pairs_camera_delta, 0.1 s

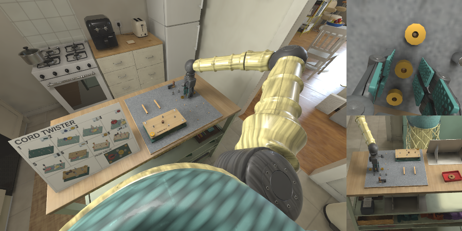R 119 -175 1009, 0 65 76, -50 -66 56, 42. Base. Head -36 50. Camera 1593, 0 -65 -76

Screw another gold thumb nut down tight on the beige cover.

position x=+0 y=+0 z=+0 grip=-40 | base forward=+0 left=+0 turn_left=+0.0
